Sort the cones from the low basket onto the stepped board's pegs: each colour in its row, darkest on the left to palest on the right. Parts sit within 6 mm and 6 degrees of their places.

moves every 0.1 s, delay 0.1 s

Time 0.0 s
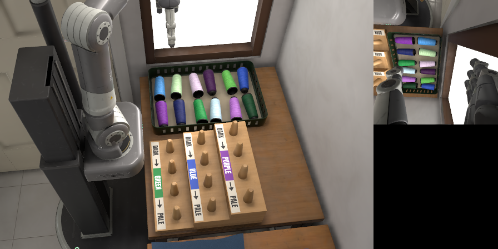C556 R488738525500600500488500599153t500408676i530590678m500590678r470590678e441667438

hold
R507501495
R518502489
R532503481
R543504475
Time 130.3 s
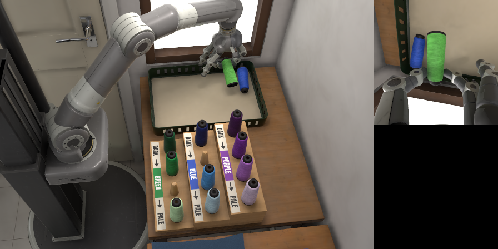C556 R543779521508600503402508483035t500469676i530604672m500527678r470603672e463691458

R487454460497521502500i500506496r500507496
R485459455498526502500i500506496r500506496
R484461453498527502500i500505497
R484461452498527502500t500502499i500504498r500503497
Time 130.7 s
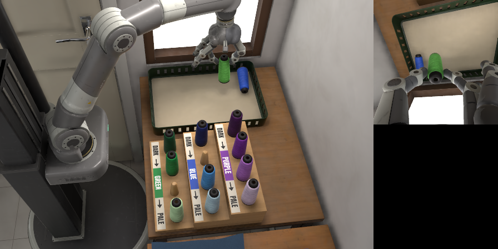C556 R538763505506600499401506514035t500469676i530610668m500527678r470610668e454683452

R484461452499528502500i500503498r500503498
R484461452499528502500
R484463451498527502500i500501499
R483467448499528502500
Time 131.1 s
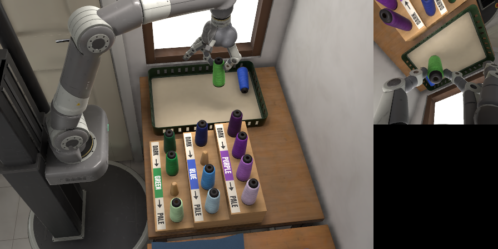C556 R531745484503600496415505553035t500469676i530613666m500527678r470614666e441675443

R482473446499529502500
R481480443499529502500r500501499
R481487441499528503500
R480493439499528503500
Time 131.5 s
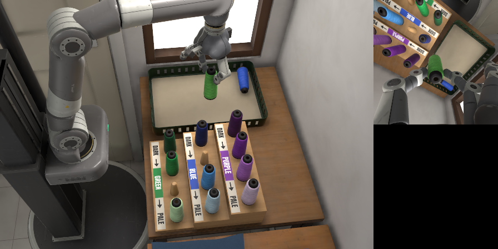C556 R521734457499600495449503586035t500469676i530614665m500527678r470614665e427669434

R480497439500528502500
R480499440500527502500
R480500439500527502500
R481502440500527502500
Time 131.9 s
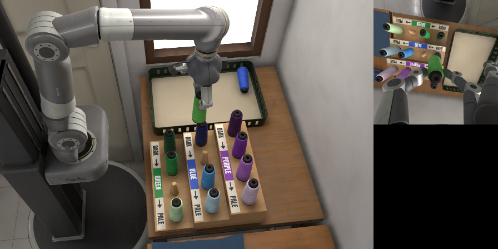C556 R512733430495600498489502599035t500469676i530614665m500527678r470615665e417667428

R480503440500528502500
R481510442500529501500
R482522446500530501500
R485534454500530501500
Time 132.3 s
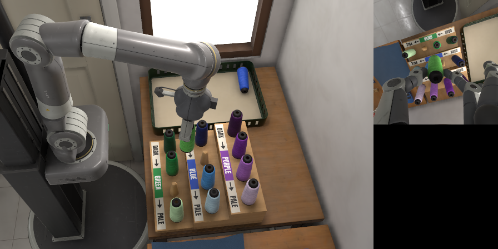C556 R503739404493600502534500594035t500469676i530614665m500527678r470615665e412667425

R488545463500530501500
R491547472500526501500
R494541481500520500500
R496530489500514500500
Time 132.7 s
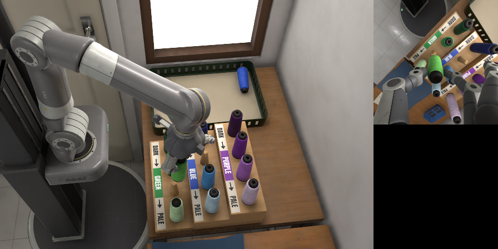C556 R499756392493600505566500575035t500469676i530614665m500527678r470615665e414667424

R498518494500508500500
R499508497500503499500
R500502499
hold
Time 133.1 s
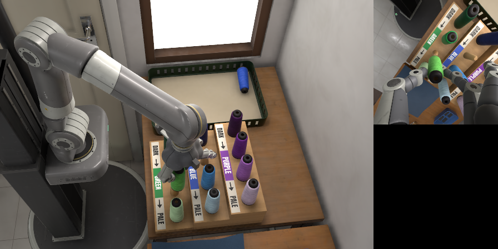C556 R498763389494600507574500568035t500469676i530614665m500527678r470615665e416667423

hold
R500500501
R496502504500500499500t500504500i500499501m500494499r500498502
R489507510500500497500t500504499i500495503r500494504
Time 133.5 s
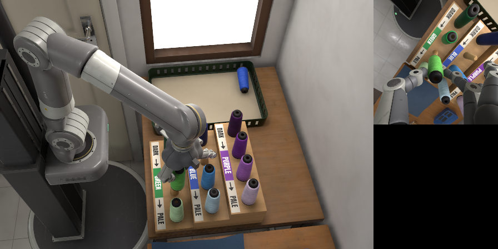C556 R498764389495600507574500568035t500469676i530614665m500527678r470615665e416667424

R487510511500500497500i500493505m500494498r500493505
R493511506499500498500t500505499i500493505m500493498
R499515502i500494504r500494503
R499520501
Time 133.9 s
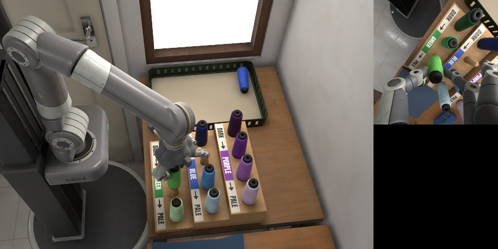C556 R495769393498600506574498568034t500469676i530608670m500527678r470609669e409667424

R499525500499500499500
R500531500i500498501r500498501
R500529501
R500521500
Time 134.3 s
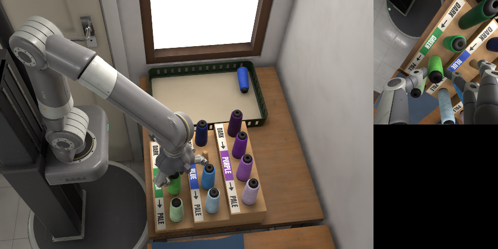C556 R495781393499600505574498568034t500469676i530604672m500527678r470604671e413667424

R499512500
hold
R500501500
hold
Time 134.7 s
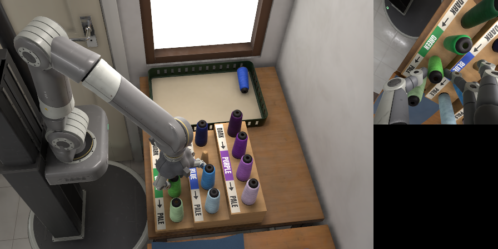C556 R494785393499600505574498568034t500470676i530604672m500527678r470603672e416667424

hold
Rt500502499m500497499
R500498500t500501500m500499500
R500487500t500498500m500501500
R501474502t500497500m500502500
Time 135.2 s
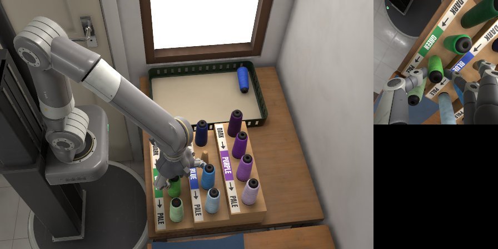C556 R494783393499600505574498568036t500469676i530604672m500528678r470603672e415667424

R506462512501503499500t500496500m500504500
R512457522501505499500t500492500i500506496m500508500r500506497
R517461533501507499500t500489500i500513491m500513500r500513492
R522469543501508499500i500516489r500516489
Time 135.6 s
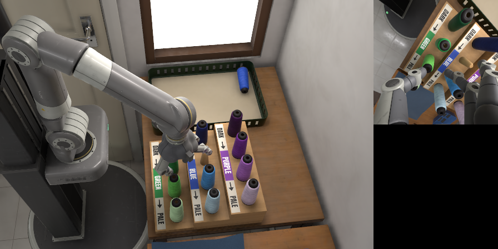C556 R498767400501600505577496564046t500464676i530606671m500533678r470606670e409667424

R525479549501509499500i500513490r500514490
R526487551501509498500i500510493r500510492
R526494552501508498500i500506495
R526498552501507498500
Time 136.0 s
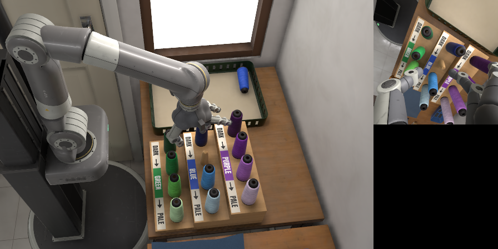C556 R509759421504600506585493552062t500457676i530622659m500542678r470622659e410667426

R527500553501508497500r500502498
R527500553502508497500i500501499
R527500553502507497500
R527501552501508497500
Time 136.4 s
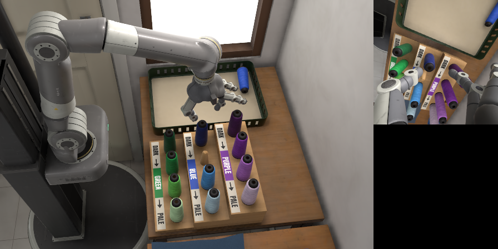C556 R523759448508599506591490540063t500456676i530624657m500542678r470624657e422668430

R526501552501508497500
R527501552501508497500
R527505552501508497500
R527510551500508497500
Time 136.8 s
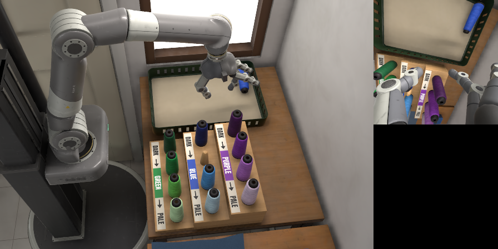C556 R534759469512599505595487529063t500456676i530624657m500542678r470625657e432670435

R525517550500508497500
R525523548501508497500
R524529545501508497500
R522535542500508497500
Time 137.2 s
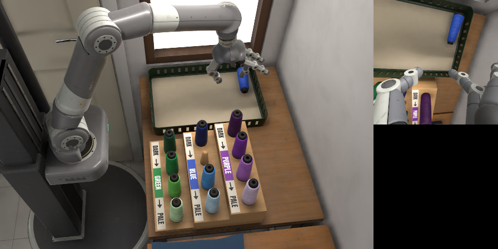C556 R546769493516599503598484515063t500456676i530625657m500542678r470625657e449679448

R521538540500507497500
R519537536500507497500
R516532529500506497500
R512525523501505497500
